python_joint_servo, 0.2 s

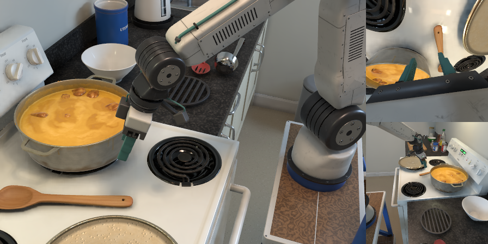R joints -39 7 113 -11 42 30, 683 299 133, 31 9 -95, -29 96 0, 55. Camera 374 954 735, 21 -78 -59, -95 -30 5
arm.servo_j([-0.685, 0.129, 1.973, -0.188, 0.740, 0.516])
arm.gripper.move(0.055)

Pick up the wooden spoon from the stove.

arm.servo_j([-0.702, 0.224, 1.900, -0.210, 0.683, 0.529])
